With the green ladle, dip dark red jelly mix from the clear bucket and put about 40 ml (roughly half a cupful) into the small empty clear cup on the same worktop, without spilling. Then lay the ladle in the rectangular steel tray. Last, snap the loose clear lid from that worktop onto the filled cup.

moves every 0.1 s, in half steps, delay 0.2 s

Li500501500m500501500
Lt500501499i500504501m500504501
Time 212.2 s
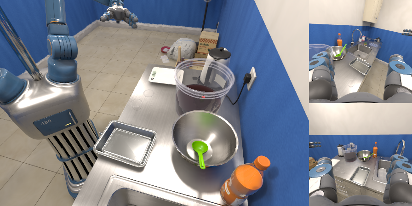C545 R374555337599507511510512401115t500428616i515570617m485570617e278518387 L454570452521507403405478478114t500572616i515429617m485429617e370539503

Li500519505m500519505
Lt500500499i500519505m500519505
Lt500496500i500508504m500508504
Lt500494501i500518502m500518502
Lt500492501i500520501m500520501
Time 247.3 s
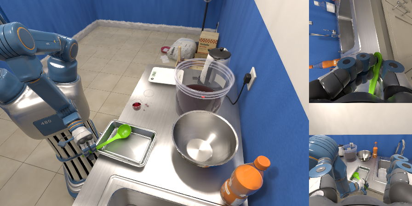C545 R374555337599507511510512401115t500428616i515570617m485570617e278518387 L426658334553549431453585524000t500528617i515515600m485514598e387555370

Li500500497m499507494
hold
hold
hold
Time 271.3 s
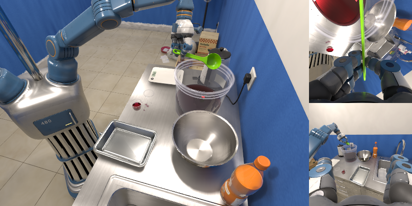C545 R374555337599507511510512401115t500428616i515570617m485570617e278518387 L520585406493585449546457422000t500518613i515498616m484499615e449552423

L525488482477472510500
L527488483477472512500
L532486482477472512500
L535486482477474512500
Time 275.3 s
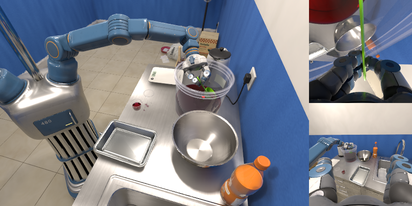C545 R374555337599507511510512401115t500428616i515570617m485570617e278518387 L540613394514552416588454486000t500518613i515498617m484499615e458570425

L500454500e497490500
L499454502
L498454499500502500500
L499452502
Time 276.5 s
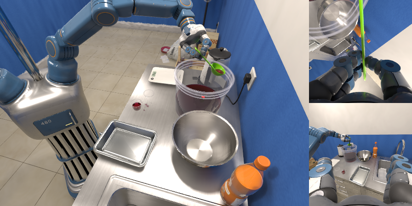C545 R374555337599507511510512401115t500428616i515570617m485570617e278518387 L534580395524545414576436488000t500518613i515498617m484499615e446548424

L496490502
hold
hold
hold
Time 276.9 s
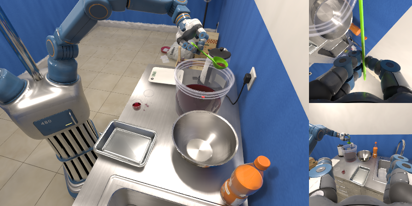C545 R374555337599507511510513401115t500428616i515570617m485570617e278518387 L532576396528541413570429489000t500518613i515498617m484499615e442543424

hold
hold
hold
hold
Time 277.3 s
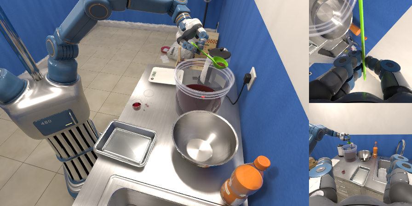C545 R374555337599507511510512401115t500428616i515570617m485570617e278518387 L532576396528541413570429489000t500518613i515498617m484499615e442543424

hold
hold
L485498503
L468496505
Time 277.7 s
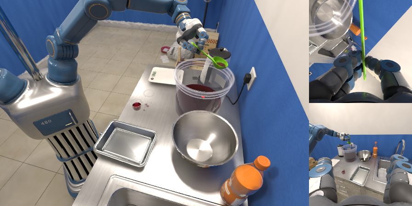C545 R374555337599507511510512401115t500428616i515570617m485570617e278518387 L532576396528541413570429489000t500518613i515498617m484499615e442543424

L450494508498504499500
L433494516500508500500
L418496526500516500500e457456519
L404498533500522500500e459458526
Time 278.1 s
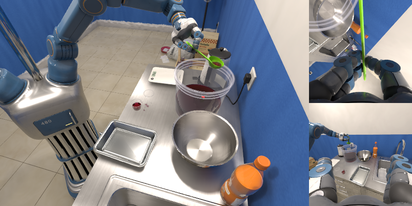C545 R374555337599507511510513401115t500428616i515570617m485570617e278518387 L524575397527540412570429488000t500518613i515498617m484499615e435535426

L398500538499526502500e458462536
L397500543499528502500e461466546
L397502545500528500500e462470551
L398502544500530500500e461472556
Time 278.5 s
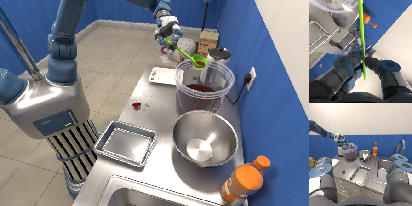C545 R374555337599507511510513401115t500428616i515570617m485570617e278518387 L503575404513540409567429479000t500518613i515498617m484499615e425527434

L398500544499530502500e459476564
L398502547499530502500e462480554
L398512547500530503500e472486522
L401522544502530501500
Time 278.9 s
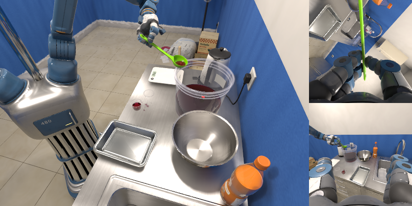C545 R374555337599507511510513401115t500428616i515570617m485570617e278518387 L481576414494539408562429466000t500518613i515498617m484499615e416521446

L406536540500528500500
L412548540499526502500
L420560539499524502500
L430572536500522500500
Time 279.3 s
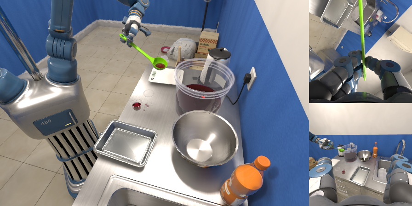C545 R374555337599507511510513401115t500428616i515570617m485570617e278518387 L463581422477538410555429456000t500518613i515498617m484499615e414520445

L438582530500520500500e487524641
L443586526500518500500e488542659
L447588524500516500500
L450588524503514500500
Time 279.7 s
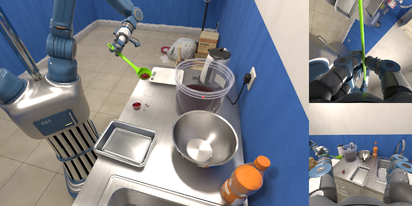C545 R374555337599507511510513401115t500428616i515570617m485570617e278518387 L445599429462536415547429448000t500518613i515498617m484499615e412525473

L454586519503514500500
L460580514504512501500
L481566505507508503500
L499550494512504507500
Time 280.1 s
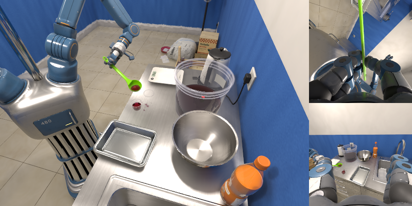C545 R374555337599507511510513401115t500428616i515570617m485570617e278518387 L434618434452536420542429443000t500518613i515498617m484499615e416538491

L514520483518502512500
L519492477523500516500
L518476474525500517500
L521472473523500519500
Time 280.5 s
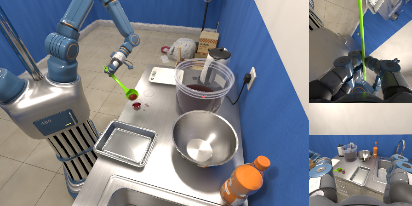C545 R374555337599507511510512401115t500428616i515570617m485570617e278518387 L434626432448539424544437436000t500518613i515498617m484499615e420543493

L524472473523500519500
L524474470523498519500
L523476468523498519500
L526480467523500519500
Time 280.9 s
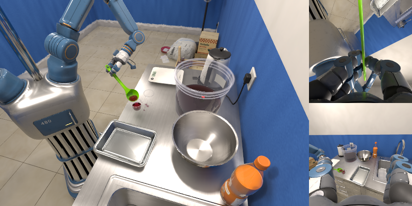C545 R374555337599507511510512401115t500428616i515570617m485570617e278518387 L439621427442545432552456426000t500518613i515498617m484499615e424538484

L529484467522500520500
L532486464524500522500
L531486461525500520500
L534488458527500521500
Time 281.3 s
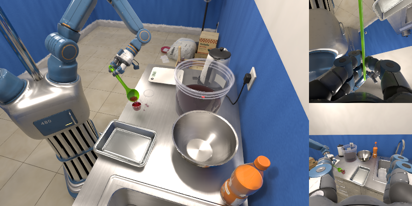C545 R374555337599507511510512401115t500428616i515570617m485570617e278518387 L445616419435547440557478421000t500518613i515498617m484499615e429539479

L535490456527498521500
L535492456527500521500
L531494461523500519500
L526498467520500516500
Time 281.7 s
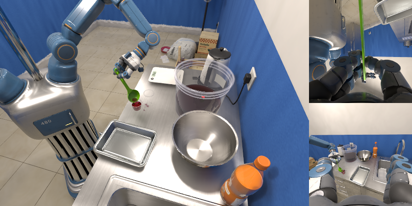C545 R374555337599507511510512401115t500428616i515570617m485570617e278518387 L453614409426546451559507419000t500518613i515498617m484499615e441548472

L517498475514498511500
L510498485508498506500
L505500494505500504500
hold
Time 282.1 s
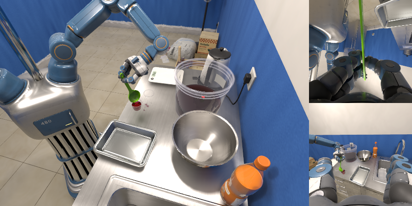C545 R374555337599507511510513401115t500428616i515570617m485570617e278518387 L458613403421544456557524421000t500518613i515498617m484499615e447553468

hold
hold
hold
hold
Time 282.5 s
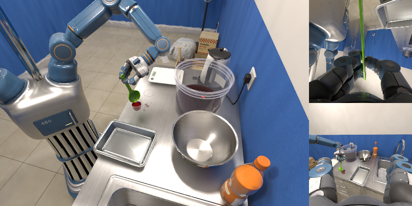C545 R374555337599507511510512401115t500428616i515570617m485570617e278518387 L459613402421544457556526422000t500518613i515498617m484499615e448554467

hold
hold
hold
hold
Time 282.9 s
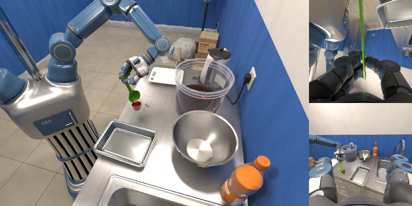C545 R374555337599507511510512401115t500428616i515570617m485570617e278518387 L459613402421544457556526422000t500518613i515498617m484499615e448553467

hold
hold
hold
hold
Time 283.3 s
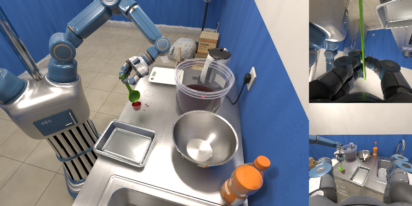C545 R374555337599507511510512401115t500428616i515570617m485570617e278518387 L459613402421544457556526422000t500518613i515498617m484499615e448553467

hold
hold
hold
hold
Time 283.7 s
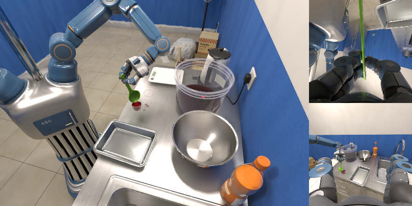C545 R374555337599507511510512401115t500428616i515570617m485570617e278518387 L459613402421544457556526422000t500518613i515498617m484499615e448553467

L492494509495500496500e488484503
L485492519489500491500e476472511
L476488530481500485500
L469486539477500481500
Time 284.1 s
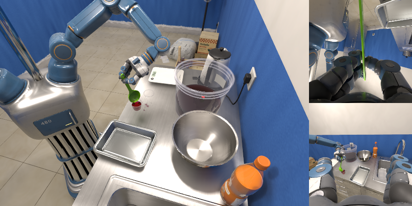C545 R374555337599507511510513401115t500428616i515570617m485570617e278518387 L458613403422544456557523421000t500518613i515498617m484499615e445550468

L465488544473500479500
L463492542472502477500
L465498534473504476500
L467504522476506476500
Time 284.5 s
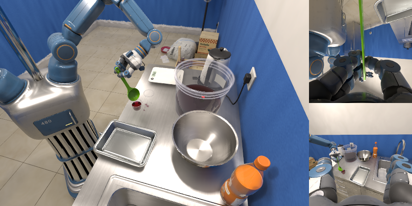C545 R374555337599507511510512401115t500428616i515570617m485570617e278518387 L451610412429547448559499419000t500518613i515498617m484499615e434540474

L474512507479510475500
L479518494480514474500
L485522480483518473500
L488526473486520473500e508500493
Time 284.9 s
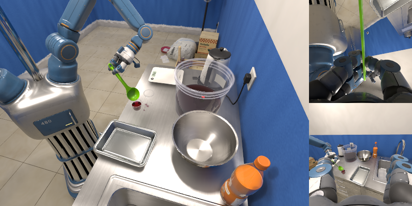C545 R374555337599507511510512401115t500428616i515570617m485570617e278518387 L444612415435550443551474418000t500518613i515498617m484499615e428536475

L493530471487520472500e512504494
L495532471487518472500
L498534470487518472500
L499534469487518472500
